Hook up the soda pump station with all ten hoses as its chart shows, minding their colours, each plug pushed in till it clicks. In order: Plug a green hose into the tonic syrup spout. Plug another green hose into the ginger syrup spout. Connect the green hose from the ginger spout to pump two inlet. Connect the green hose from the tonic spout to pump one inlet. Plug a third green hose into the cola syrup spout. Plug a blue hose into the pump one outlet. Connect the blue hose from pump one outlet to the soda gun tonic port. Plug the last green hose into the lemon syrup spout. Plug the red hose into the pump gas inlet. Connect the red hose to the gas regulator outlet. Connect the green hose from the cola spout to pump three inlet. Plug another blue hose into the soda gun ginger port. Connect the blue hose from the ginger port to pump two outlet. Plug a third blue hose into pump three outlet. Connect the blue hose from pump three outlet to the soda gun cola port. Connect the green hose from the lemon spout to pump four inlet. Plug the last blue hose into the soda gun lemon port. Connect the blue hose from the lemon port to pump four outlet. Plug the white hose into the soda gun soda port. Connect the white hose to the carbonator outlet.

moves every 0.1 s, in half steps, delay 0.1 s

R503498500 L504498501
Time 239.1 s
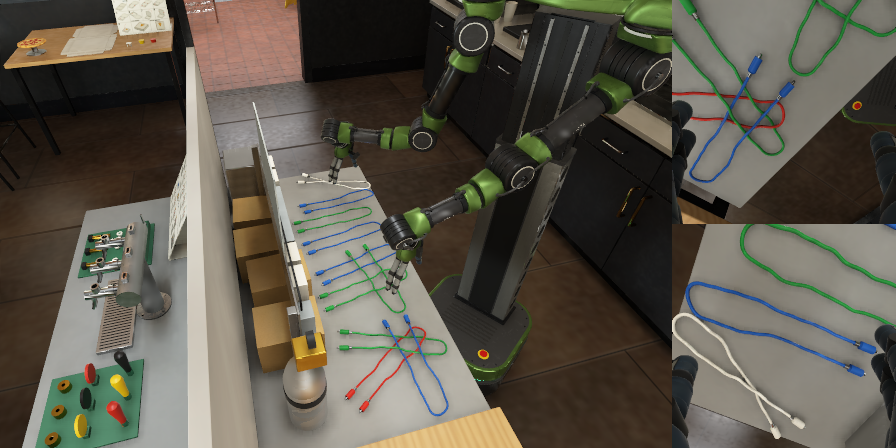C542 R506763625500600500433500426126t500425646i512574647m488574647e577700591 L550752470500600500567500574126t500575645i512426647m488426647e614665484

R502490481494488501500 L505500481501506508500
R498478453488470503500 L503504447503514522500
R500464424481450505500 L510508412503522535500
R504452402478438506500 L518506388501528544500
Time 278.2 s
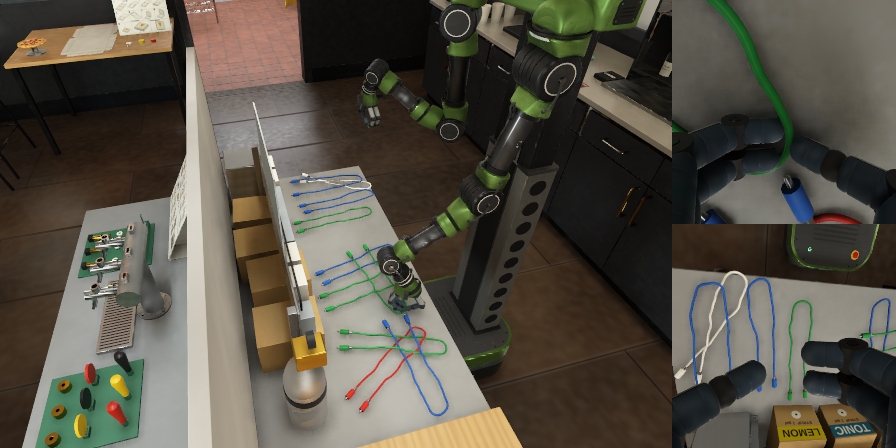C542 R532721646505598482543482411023t500479629i512520630m488520631e607703611 L555809480500600500595500470004t500512629i512492631m488490632e605700501

Li500507499
L504506501t500499499i500502498m500503498
Lt500495498i500504497m500505497
Lt500492496i500505496m500508496
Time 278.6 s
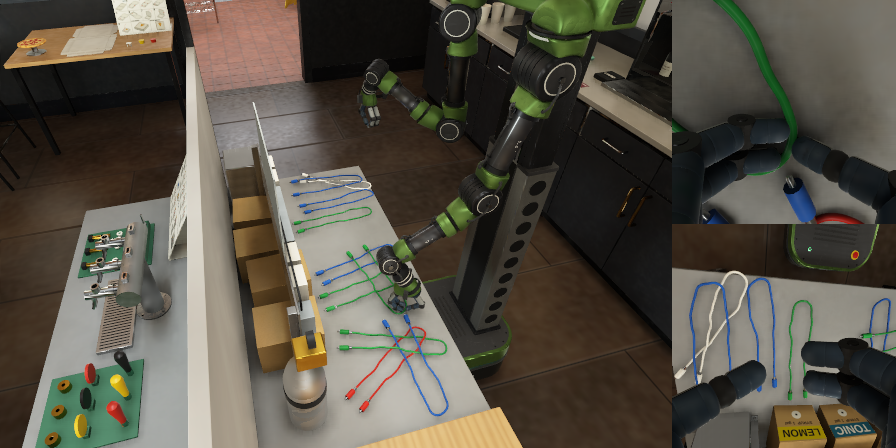C542 R532721647505598482543482411023t500479629i512520630m488520631e607703611 L555809480500600500595500470004t500514629i512495631m488491631e605700501

Lt500491496i500507496m500508496
hold
hold
hold
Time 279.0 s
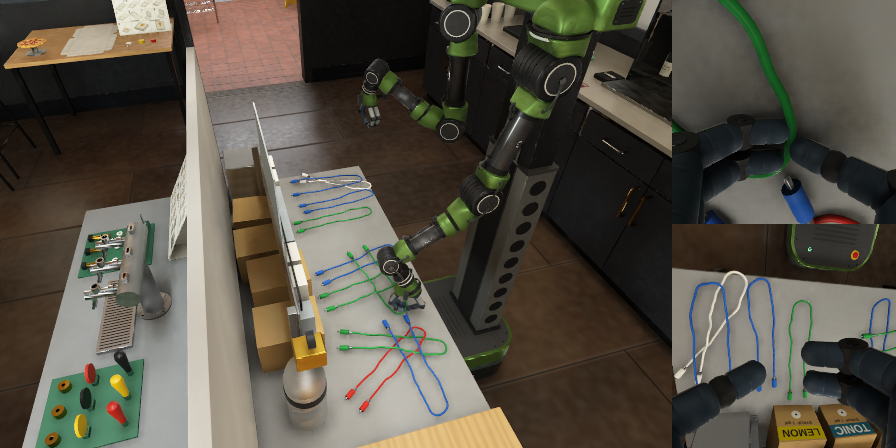C542 R532721646505598482543482411023t500479629i512520630m488520631e607703611 L555809480499600500595500470001t500512628i512495631m488493631e605700501

L503494500t500488493i500510494m500510494
L503484500t500484489i500513491m500513491
L502472501i500514491m500513491
L498460503t500485489m500513492
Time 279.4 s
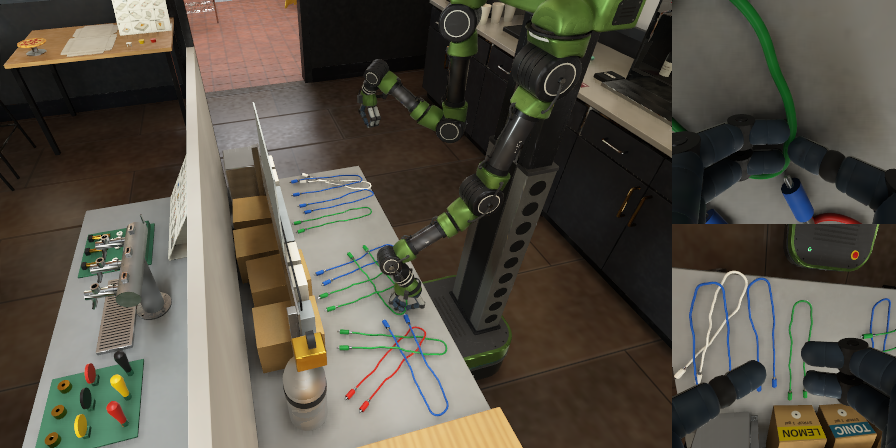C542 R532721646505598482543482411023t500479629i512520630m488520631e607703611 L555808480499600500595501470000t500511628i512495630m488494630e606701502

L487436510498504509500
L474410518497506518500
L463392525496508525500
L458384528496510528500
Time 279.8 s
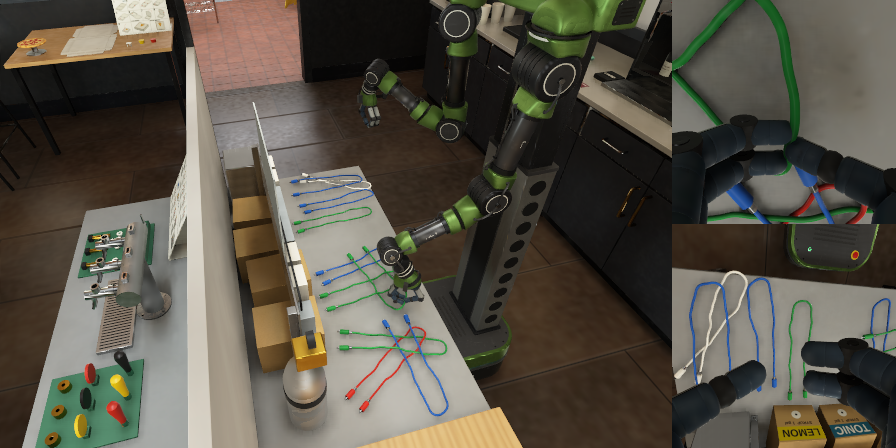C542 R532721646505598482543482411023t500479629i512520630m488520631e607703610 L553798482495600499595505468000t500510627i512497629m488496629e614702504

L455382529496510528500
L455382529498510529500
L454382527498510529500
L452382529498512529500
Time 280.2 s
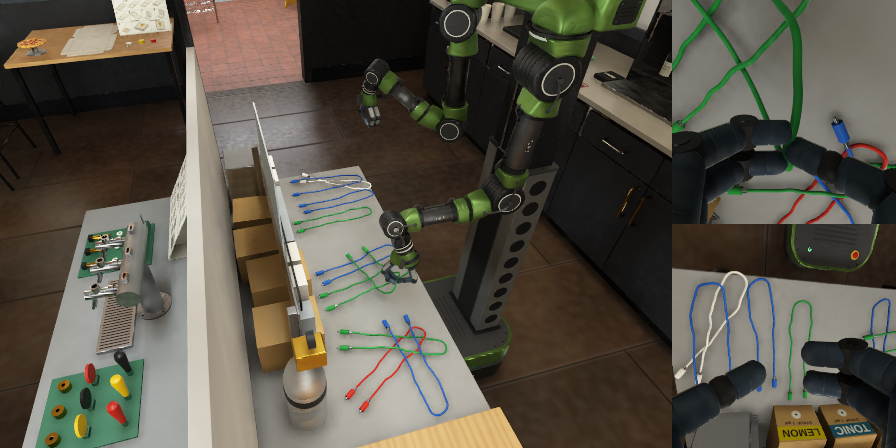C542 R532721646505598482543482411023t500479629i512520630m488520631e607703611 L543774487476597497590521462000t500510627i512497629m488496629e626703507

L454382527495512529500
L455382529495512529500
L458382528490514530500
L458380528482518529500
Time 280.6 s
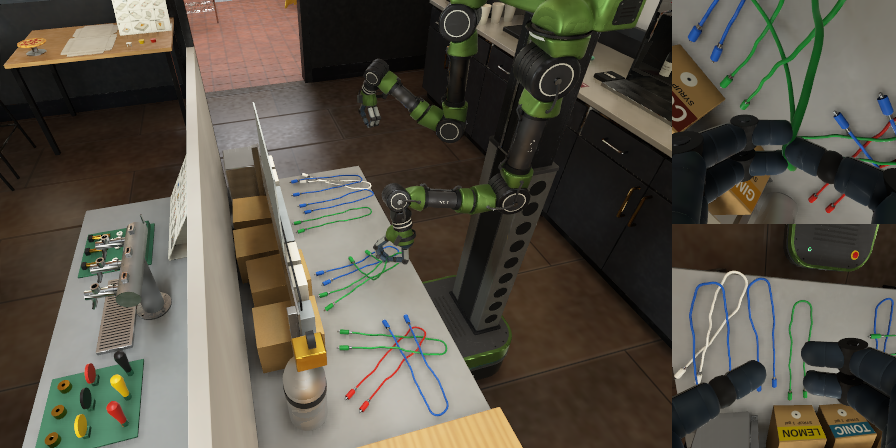C542 R532721646505598482543482411023t500479629i512520630m488520631e607703611 L534753492459591497582535455000t500509627i512497630m488496629e628703507

L458382528480520530500
L459382527481518528500
L459382527482518529500
L459380527484516528500
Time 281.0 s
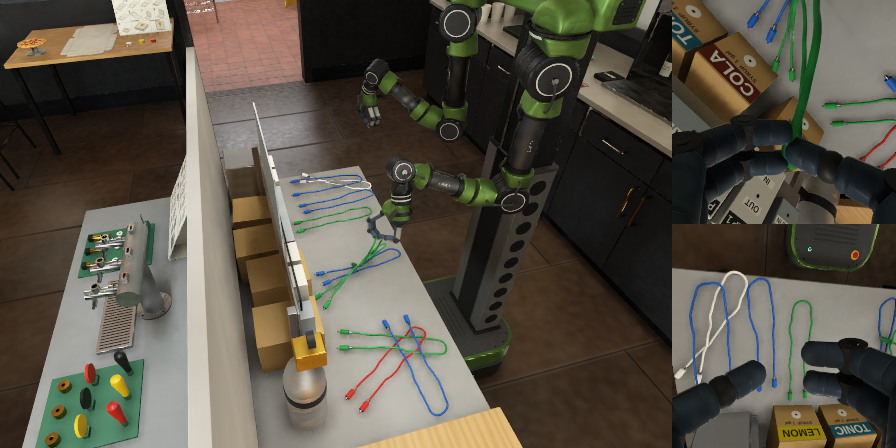C542 R532721646505598482543482411023t500479629i512520630m488520631e607703611 L527734496445583492571541443000t500509626i512497630m488496629e628703507

L459382527484516528500
L457386530485516526500
L449398539491514528500
L442414549500508530500
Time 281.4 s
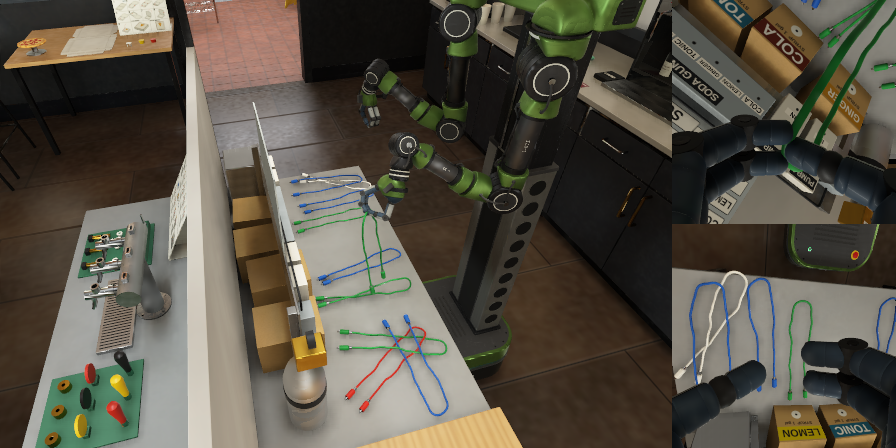C542 R532721646505598482543482411023t500479629i512520630m488520631e607703611 L517710502429570490555546430000t500509626i512497630m488496629e621703508

L443438552524496528500
L448458551548482527500
L450476552564472522500
L450486555569468515500
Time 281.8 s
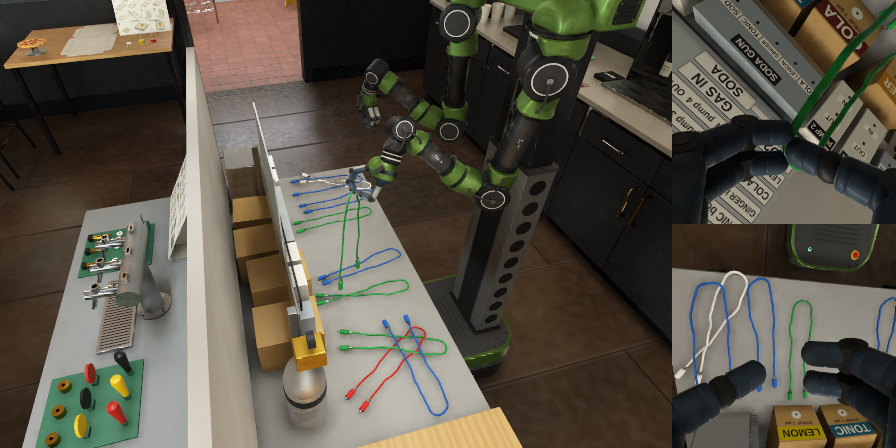C542 R532721646505598482543482411023t500479629i512520630m488520631e607703611 L507700510419559496548562438000t500509626i512497630m488496629e615703509

L452492559571466509500
L455496561572464502500
L462500562570462494500
L471500561570462488500
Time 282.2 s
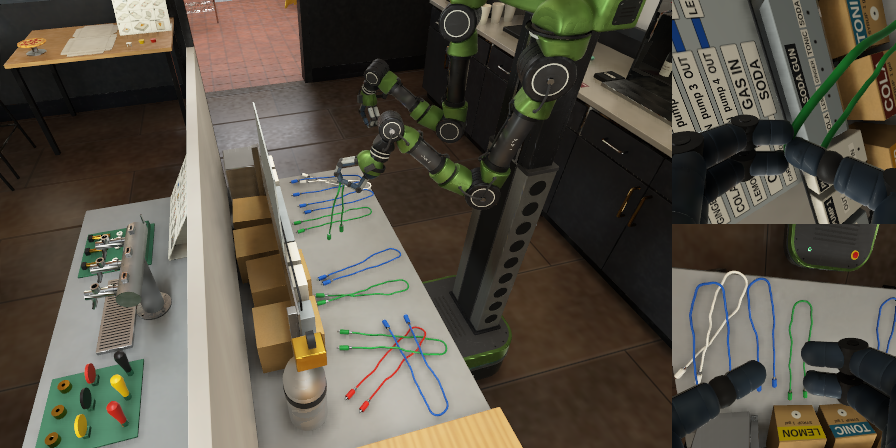C542 R532721646505598482543482411023t500479629i512520630m488520631e607703610 L497698522415553502552584487000t500509626i512497630m488496629e605701511

L479502560569462482500
L485502559567464476500
L492502560564464469500
L499500560564466463500
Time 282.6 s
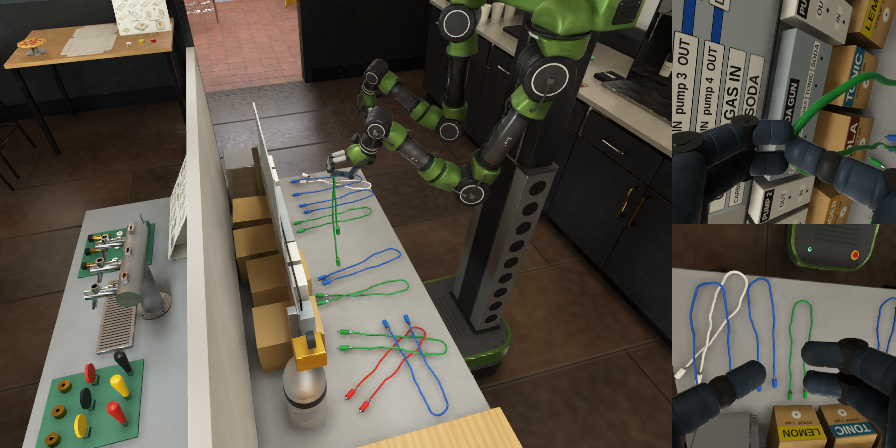C542 R532721646505598482543482411023t500479629i512520630m488520631e607703610 L493699532419559505557576529000t500509626i512497630m488496629e599699512

L509498560560466458500
L515494559555470454500
L520490553547474455500
L521490544539482459500
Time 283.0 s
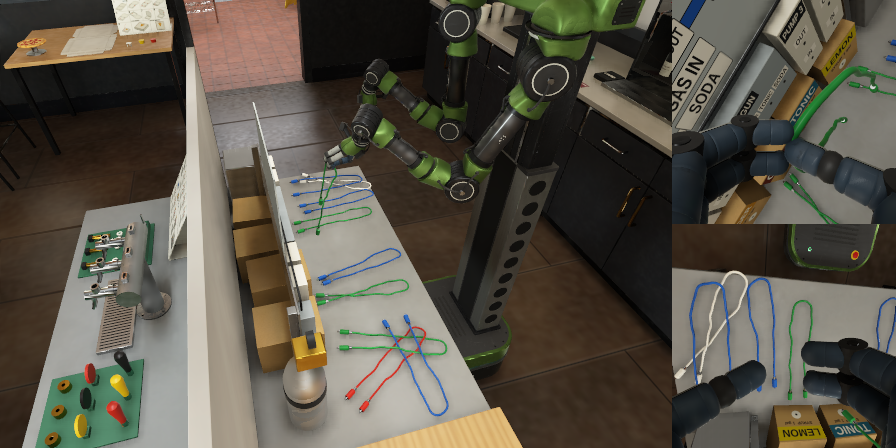C542 R532721646505598482543482411023t500479629i512520630m488520631e607703610 L493699544436575515562539568000t500509626i512497630m488497628e590695513

L516492528525490474500
hold
hold
hold
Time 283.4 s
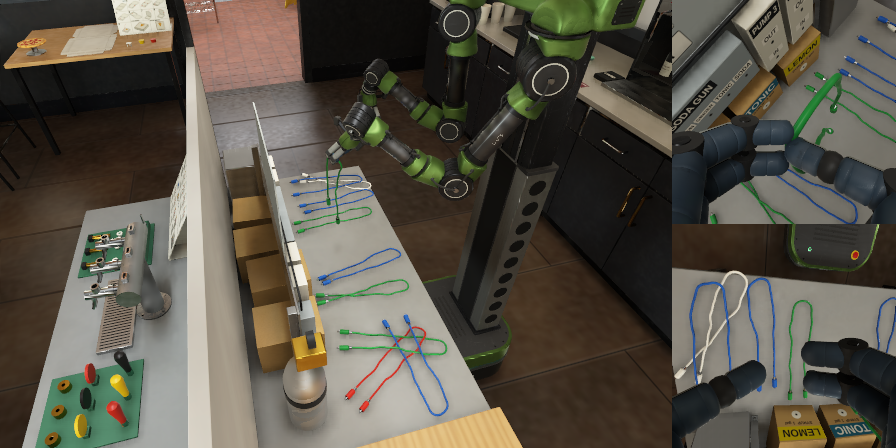C542 R532721647505598482543482411023t500479629i512520630m488520631e607703610 L496698550446581522561520577000t500509626i512497630m488497628e588694513

L504498498500500500500
hold
hold
hold
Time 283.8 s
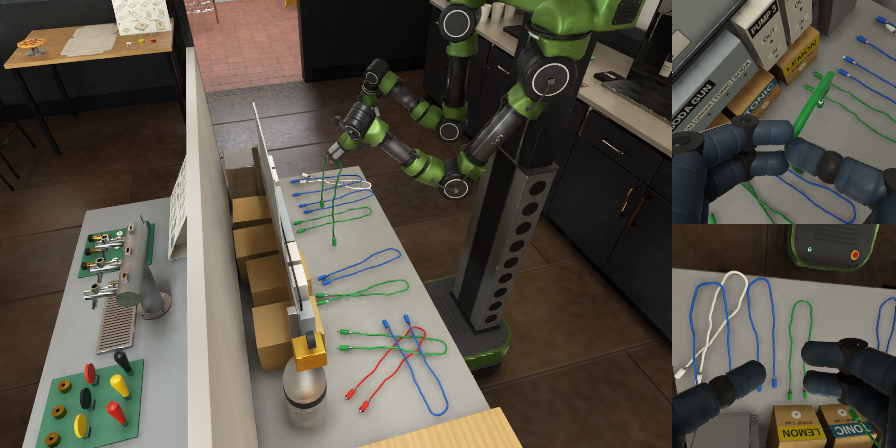C542 R532721646505598482543482411023t500479629i512520630m488520631e607703610 L496698549447582522561519577000t500509626i512497630m488497628e588694513

hold
hold
hold
hold
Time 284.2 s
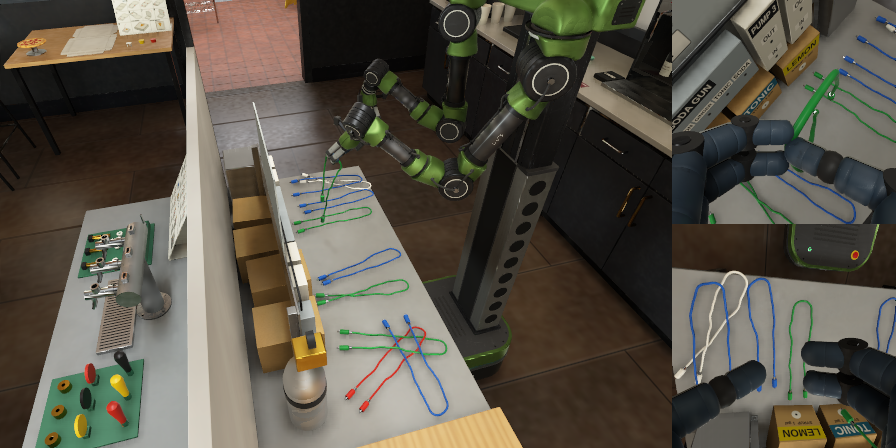C542 R532721647505598482543482411023t500479629i512520630m488520631e607703610 L496698549446582522561519577000t500509626i512497630m488497628e588694513

hold
hold
hold
hold
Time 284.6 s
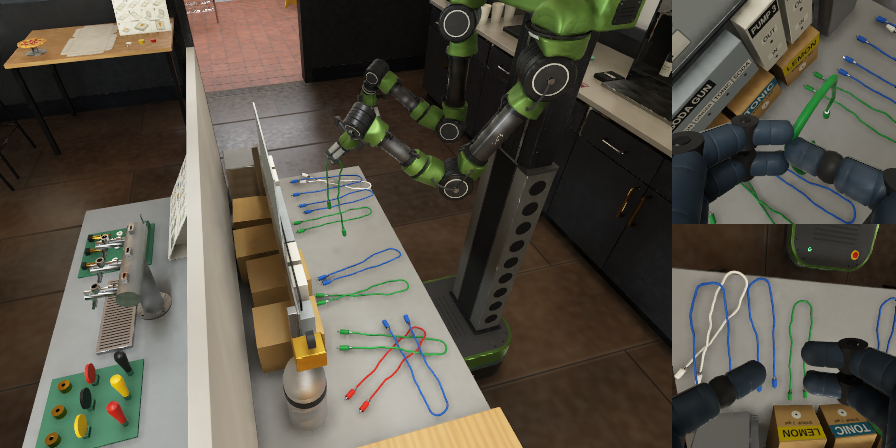C542 R532721647505598482543482411023t500479629i512520630m488520631e607703610 L496698549446582522561519577000t500509626i512497630m488497628e588694513

hold
hold
hold
hold
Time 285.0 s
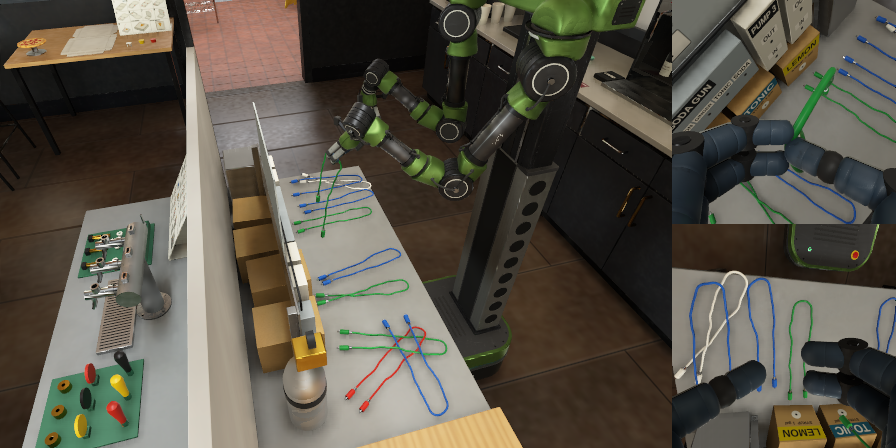C542 R532721647505598482543482411023t500479629i512520630m488520631e607703610 L496698549446582522561519577000t500509626i512497630m488497628e588694513

hold
hold
hold
hold
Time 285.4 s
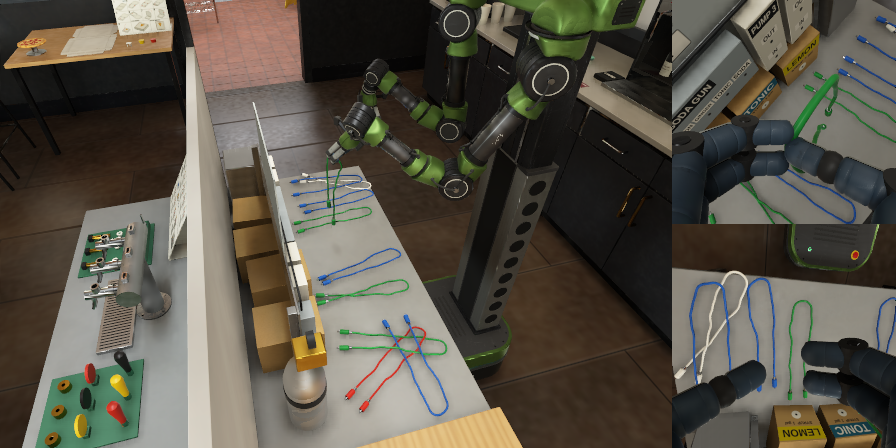C542 R532721647505598482543482411023t500479629i512520630m488520631e607703610 L496698549446582522561519577000t500509626i512497630m488497628e588694513

hold
hold
hold
hold
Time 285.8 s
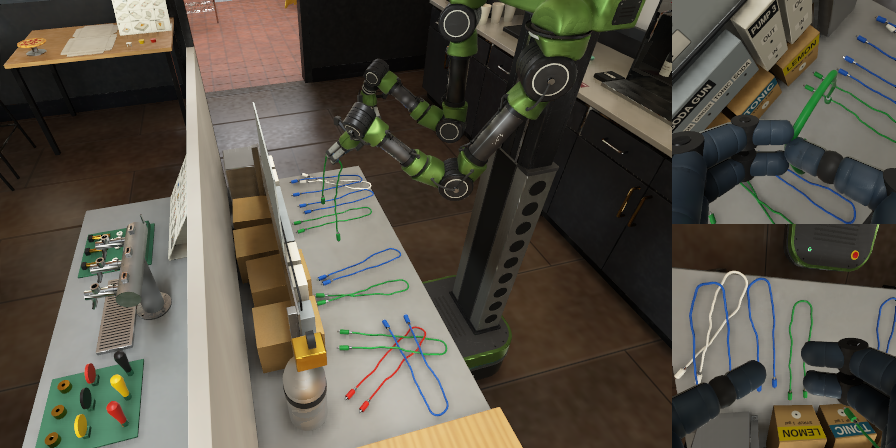C542 R532721646505598482543482411023t500479629i512520630m488520631e607703610 L496698549446582522561519577000t500509626i512497630m488497628e588694513

hold
hold
hold
hold
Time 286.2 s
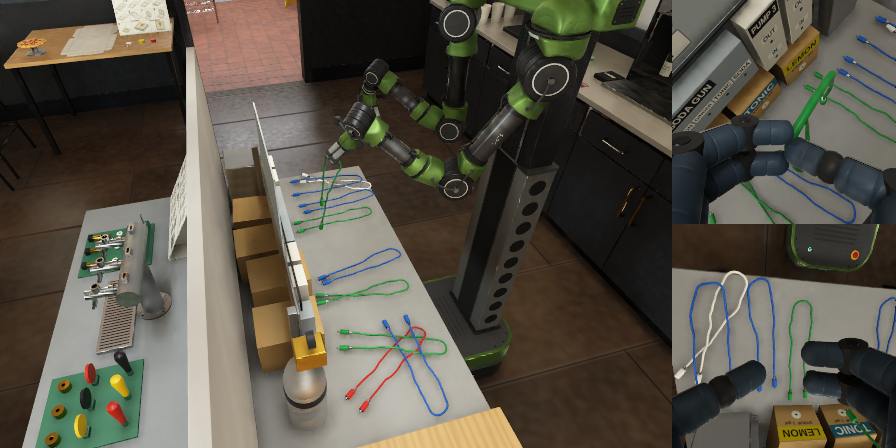C542 R532721647505598482543482411023t500479629i512520630m488520631e607703610 L496698549446582522561519577000t500509626i512497630m488497628e588694513

hold
L503534500492504497500
L506568502485508493500
L515602507477514490500
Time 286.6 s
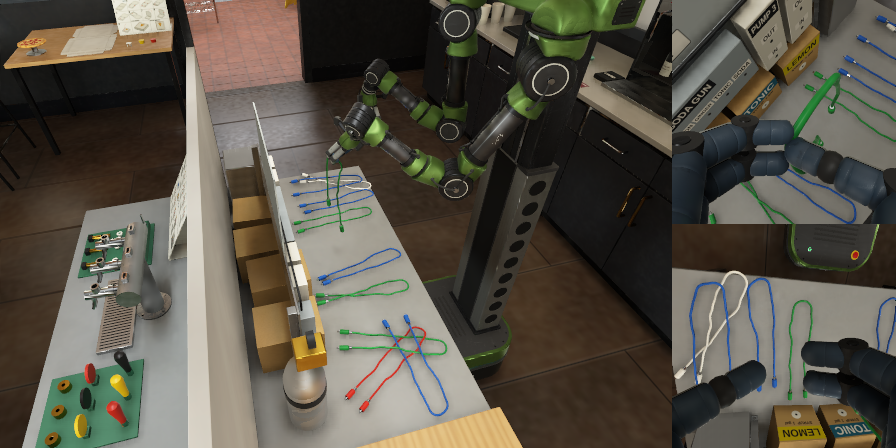C542 R532721646505598482543482411023t500479629i512520630m488520631e607703610 L496701549448583521563521575000t500509626i512497630m488497628e588694513

L527612508476516489500
L546614515479516484500
L564608522483516482500
L579598528489514481500
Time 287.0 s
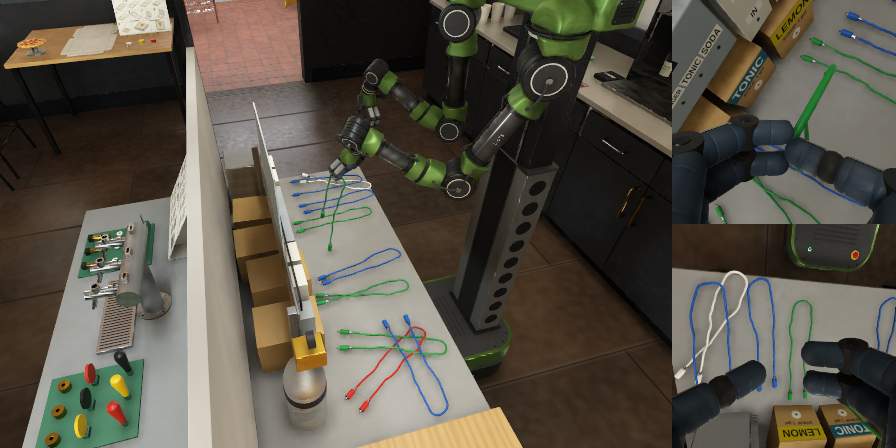C542 R532721647505598482543482411023t500479629i512520630m488520631e607703610 L501722552457589514571524566000t500509626i512497630m488497628e593697515

L588590530490514480500
L588586533491514478500
L590588534490516477500
L587590534490516477500
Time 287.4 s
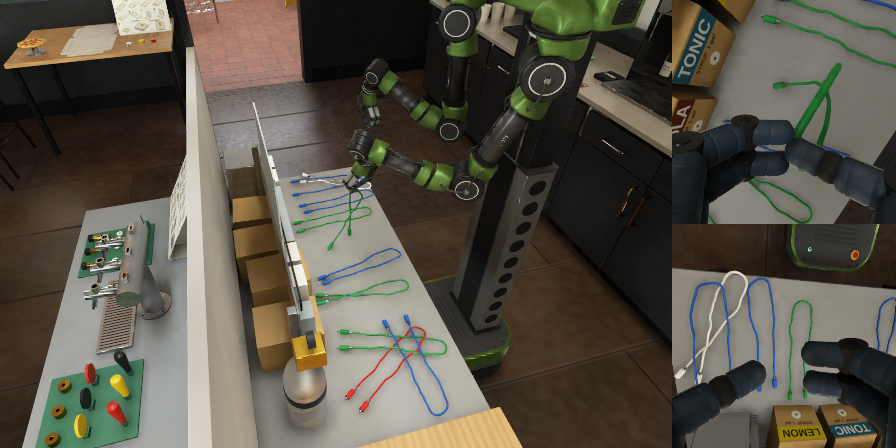C542 R532721647505598482543482411023t500479629i512520630m488520631e607703610 L514736557468594511579520559000t500509626i512497630m488497628e599699516

L587590534488516476500
L584592532488516476500
L582598531490516477500
L576602529490514480500
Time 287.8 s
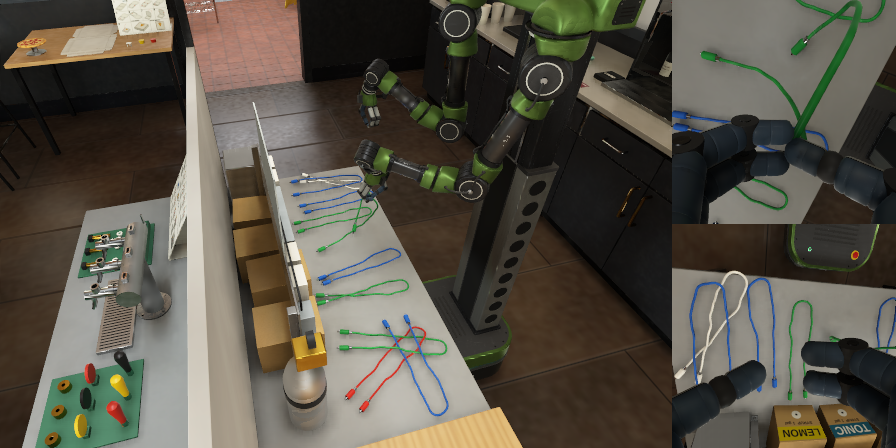C542 R532721647505598482543482411023t500479629i512520630m488520631e607703611 L532755564485599506587510548000t500509626i512497630m488497628e604700518

L572604528490514480500
L566606526491512483500
L563610523493510487500
L560614521496506492500
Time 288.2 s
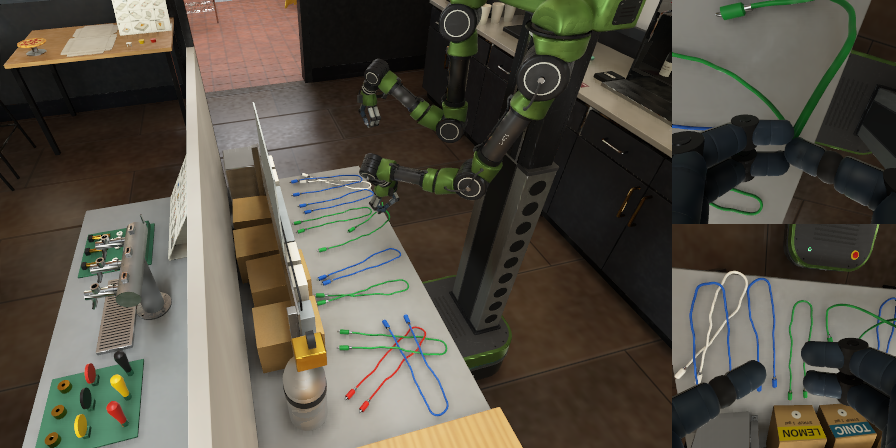C542 R532721647505598482543482411023t500479629i512520630m488520631e607703611 L544775569497600501592502540000t500509626i512497630m488497628e603699521

L555614520
L549606515
L543594513
L533574510
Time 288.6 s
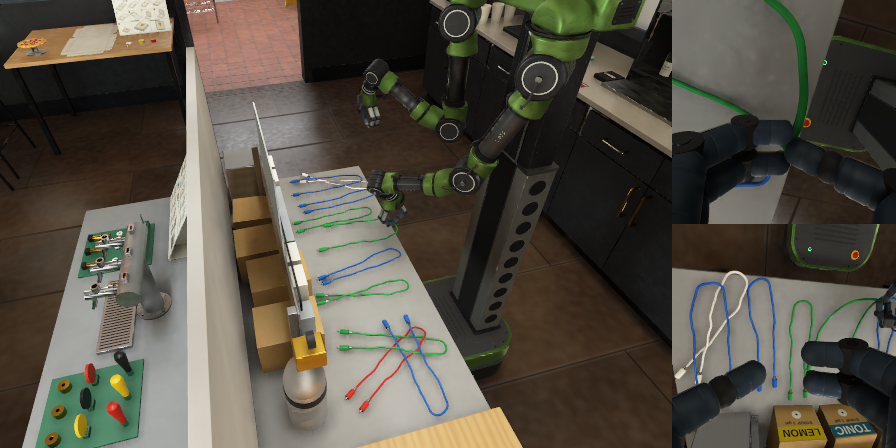C542 R532721647505598482543482411023t500479629i512520630m488520631e607703611 L554795573500600499592500539000t500509626i512497630m488497628e600697526

L525556507
L515532504
hold
hold
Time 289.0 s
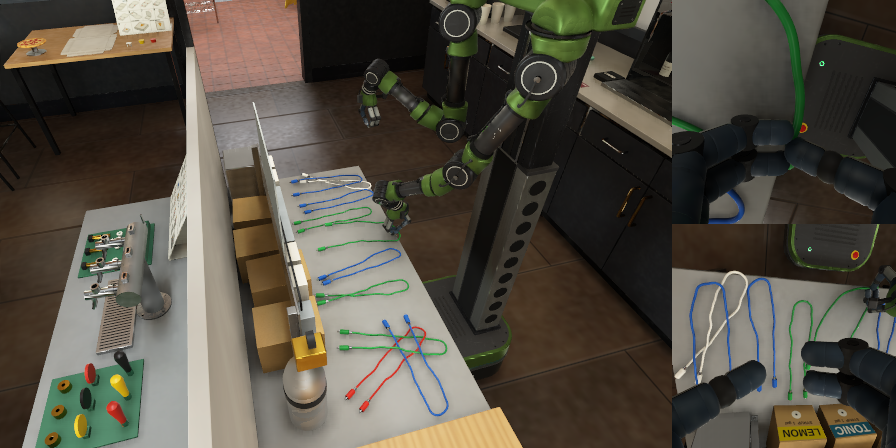C542 R532721647505598482543482411023t500479629i512520630m488520631e607703611 L557805575500600500592500539000t500509626i512497630m488497628e597695529

hold
hold
hold
Lt500489492i500509493m500507495
